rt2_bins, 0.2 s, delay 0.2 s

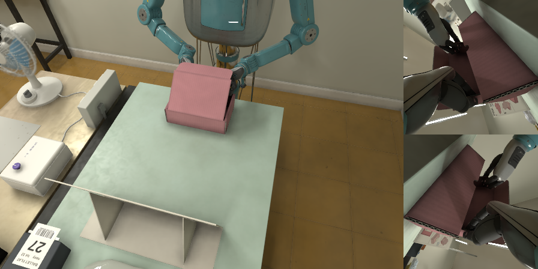R 444 -95 113, 96 -29 -3, 28 91 29, 0, tips 15 39 124, 18 51 124, 5 55 125. L 444 107 115, 96 28 -3, -28 92 -29, 0, tips 13 -38 123, 17 -50 123, 5 -53 125. Base. Camera 1235 275 850, -60 -21 -78, -30 95 -3

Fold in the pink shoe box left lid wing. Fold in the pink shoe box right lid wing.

0 128 128 128 128 128 128 255 128 128 128 128 128 128 128 128 128 128 128 128 128 128 128 255 128 128 128 128 126 129 128 128 128 128 128 128
